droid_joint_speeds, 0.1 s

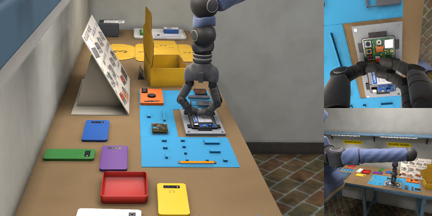R joints 91 53 -113 96 -68 -2 -53, 749 -419 23, 0 0 -100, -99 -11 0, 0, tips 0 -13 159, 15 13 162, -15 4 157. Torso joints 751. Base. Camera 514 1229 622, 20 -92 -33, -97 -22 3

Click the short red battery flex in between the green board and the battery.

[0.00, 0.00, 0.00, 0.00, 0.00, 0.00, 0.00, 0.96, 0.000, -0.012, -0.003, 0.000, 0.021, -0.002, 0.000, 0.020, 0.000, 0.000, 0.000, 0.000, 0.00]
